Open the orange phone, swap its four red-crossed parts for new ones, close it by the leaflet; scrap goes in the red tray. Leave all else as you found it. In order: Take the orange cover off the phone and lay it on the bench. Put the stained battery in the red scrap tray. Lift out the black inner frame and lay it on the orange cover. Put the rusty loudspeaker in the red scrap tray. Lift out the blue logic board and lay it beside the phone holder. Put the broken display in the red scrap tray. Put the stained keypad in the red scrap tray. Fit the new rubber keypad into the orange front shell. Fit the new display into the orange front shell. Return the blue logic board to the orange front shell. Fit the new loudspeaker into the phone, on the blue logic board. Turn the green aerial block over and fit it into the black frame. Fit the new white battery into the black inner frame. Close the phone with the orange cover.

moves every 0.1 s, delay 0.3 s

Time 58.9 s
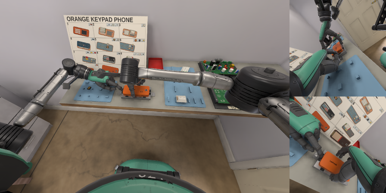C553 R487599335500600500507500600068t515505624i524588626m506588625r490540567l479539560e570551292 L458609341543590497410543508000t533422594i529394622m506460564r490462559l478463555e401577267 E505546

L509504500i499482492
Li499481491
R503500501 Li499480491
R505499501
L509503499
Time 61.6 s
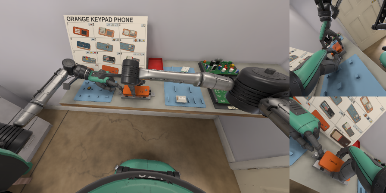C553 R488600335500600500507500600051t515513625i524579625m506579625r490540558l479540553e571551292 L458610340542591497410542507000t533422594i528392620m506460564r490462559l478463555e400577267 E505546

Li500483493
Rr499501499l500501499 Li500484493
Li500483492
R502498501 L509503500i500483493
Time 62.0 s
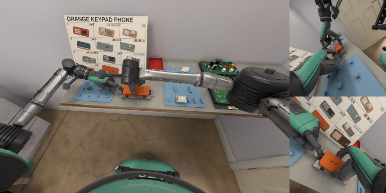C553 R488600335500600500507500600051t515513625i524579625m506579625r490541557l478541552e571551292 L458610341543590497410543507000t533422594i528392622m506460564r490462559l478463555e401577267 E505546

R502495501r500501499
R502493501 Li500482492
R502492500
R503494500 L510503499
R503494500 L510503499i500482490
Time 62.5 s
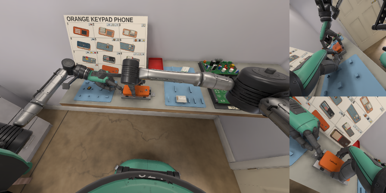C553 R488599335500600500507500600051t515513625i524580625m506579625r490542556l478542551e571550292 L457609341543590497410543507000t533422594i529392623m506460564r490462559l478463555e401577267 E505546

R503496500 L509503499
hold
L510502499
Li500482489
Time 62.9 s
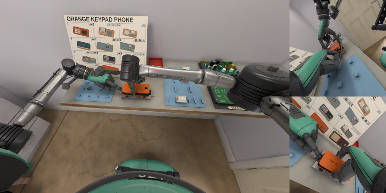C553 R488596335500600500507500600051t515513625i524580625m506579625r490543556l478542551e571549292 L457610341543590497410543507000t533422594i529391623m506460564r490462559l478463555e401577267 E505546

R503499500 L510502499
R505495501500497501500 L509502499
R508490502500493501500 Li500483489
R511491503499489500500 Li500484489
R513494503499486500500 Li500485489
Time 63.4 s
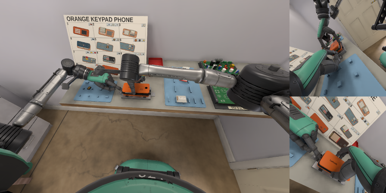C553 R488595335500600500505500600051t515513625i524580625m506579625r490543556l478542551e572549292 L457610340543590497410543507000t533422594i529389622m506460564r490462559l478463555e401577267 E505546

R515497504499484500500 Li500486490
R517498504499483500500 Li500487490
R517499504499482501500 Li500489492
R516499505499482501500 L508501500i500487492
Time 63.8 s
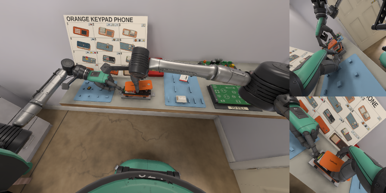C553 R493592337501600499482502598051t515513625i524580625m506579625r490543556l478542551e579546290 L457610340542591497410542507000t533422594i528390620m506460564r490462559l478463555e400577267 E505546

R516499504499482500500 Li500488494
R516499504499482500500 L507501500i500487496
R515500505499482500500 L508501500
R516500505499482500500 L509501499i500487497
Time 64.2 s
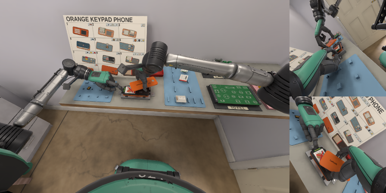C553 R499592338502600498459503591051t515513625i524580625m506579625r490543556l478542551e589545287 L458610340542591497409542507000t533422594i529392617m506460564r490462559l478463555e400577267 E505546

R516499505499482500500
R517499505500483500500 Li500485497
R515500504500484500500 L509503500i500485496
R511501502499485500500e506489498 Li500485496
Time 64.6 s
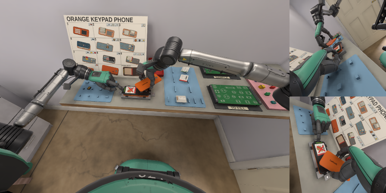C553 R506592341503600497434504575051t515513625i524580625m506579625r490543556l478542551e595544284 L458610340542591497410542507000t533422594i529393619m506460564r490462559l478463555e401577267 E505546

R509501502499487500500e503457503
R510500504500493500500e499438504 L509504499i499485495
R509499504e498457501 Li499486495
Li499485495
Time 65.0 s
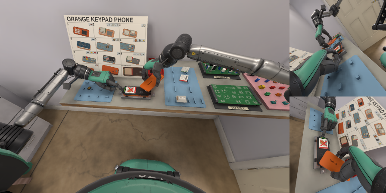C553 R509593341504600497420505560051t515513625i524580625m506580625r490543556l478542551e598536283 L458609341543590497410543507000t533422594i529394622m506460564r490462559l478463555e401577267 E505546

R503500500 Li500484494
Li500483493
L509505500i500480491
hold
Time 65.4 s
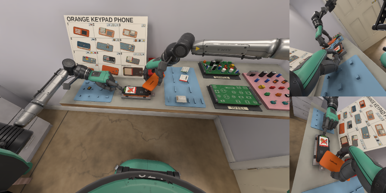C553 R511592342505600497419505559051t515513625i524580625m506580625r490543556l478542551e597525283 L458609341543590497410543507000t533422594i528395623m506460564r490462559l478463555e401577267 E505546

R506495497502502502500 L509504499i500480491
R510487492504504505500 Li500480491
R515477485506506507500
R518470480508508510500
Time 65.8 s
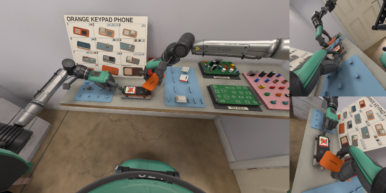C553 R512591341503600499421503561051t515513625i524580625m506580625r490543556l478542551e599525282 L458610340543590497410543507000t533422594i529392622m506460564r490462559l478463555e401577267 E505546

R520468478508509511500 L510503499i499484492
R519470479508509510500
R515477483506507508500 L509503500i500480489
R511484489504505506500 L509503500
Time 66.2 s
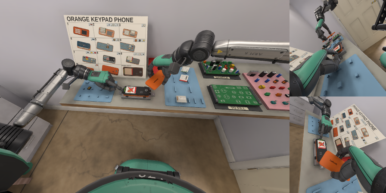C553 R517579334491599510428486568051t515513625i524580625m506580625r490543556l478542551e612523270 L457610341543590497410543507000t533422594i528392623m506460564r490462559l478463555e401577267 E505546

R507491495 Li500480488
hold
R503500500500500500500 Li500481488
L510502499i500481488
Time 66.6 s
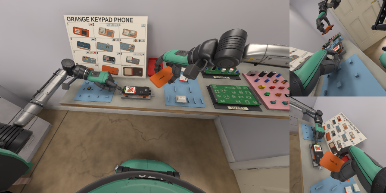C553 R521572329484597518435475572051t515513625i524580625m506579625r490543556l478542551e619523261 L457610341543590497410543507000t533422594i528390623m506460564r490462559l478463555e401577267 E505546

L510501499
Li500483489
Li501483488
R502500500 L509501499i500486490
R497497498498500503500
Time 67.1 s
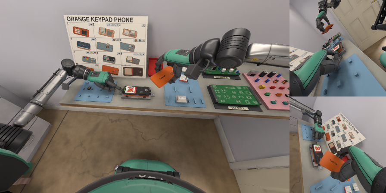C553 R521571329484597518435476572051t515513625i524580625m506579625r490543556l478542551e619523260 L457610340542590497410543507000t533422594i528389622m506460564r490462559l478463555e400577267 E505546

R486490494495501507500 Li500488490
R475480491491503512500e493494510 Li501486491
R470472490486505518500e492493510 L507501500i501486493
R472465492481507525500e496495505 L507501500
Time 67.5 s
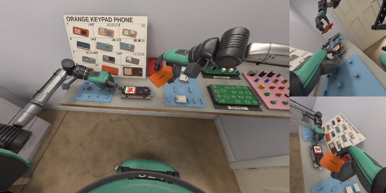C553 R517570328479597515437475574051t515513625i524580625m506579625r490543556l478542551e617523262 L457610340542591497410542507000t533422594i528391619m506460564r490462559l478463555e400577267 E505546

R478460496477509533500e500502500 L508500500
R485457500473510543500e507512493 L509501499i500486495
R493456504472512550500e511520488 L509501499i500486496
R500459508474512550500t505544486i497478496e509521489 L509501499
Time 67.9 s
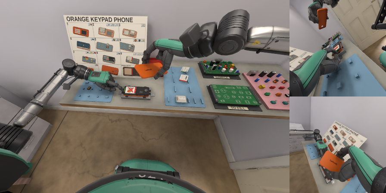C553 R504555324447584494454477586051t515513625i524580625m506580625r490543556l478542551e616521264 L458610340542591497409542507000t533422594i529391618m506460564r490462559l478463555e400577267 E505546

R505464509479511546500e505515492 L509502499
R509467511483510541500e503510495 Li501482493
R513467513486510539500e501511498 Li500482493
R520466518487511538500e500515500
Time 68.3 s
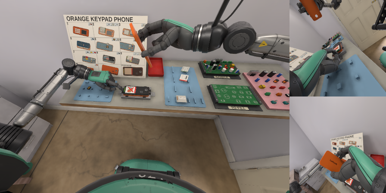C553 R499535326404525486483489598051t516513625i523580625m506579625r490543556l478542551e619528260 L458610340542591497410542507000t533422594i529393620m506460564r490462559l478463555e400577267 E505546

R529464523490512535500e501515499 Li500483493
R537466526492512530500e501512498 Li500483494
R541470526495511524500
R534480520498507516500t502544486
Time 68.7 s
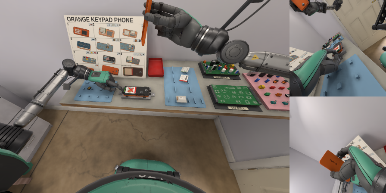C553 R509515335407464504503505600051t517513625i523580625m506579625r490543556l478542551e620533260 L458610340543590497410543507000t533422594i528392621m506460564r490462559l478463555e401577267 E505546

R519491510499503508500 L510504500
L509504500i501482491
R504500500 Li500482490
Li500482490
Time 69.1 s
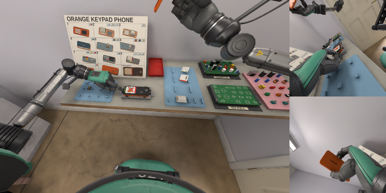C553 R519507342416447514510510599051t516513625i523580625m506579625r490543556l478542551e620536258 L458609341543590497410543507000t533422594i529393623m506460564r490462559l478463555e401577267 E505546

L510503499i500482490
L510502499i500484491
L510502499i500483490
R505501500 L509502499i500483489
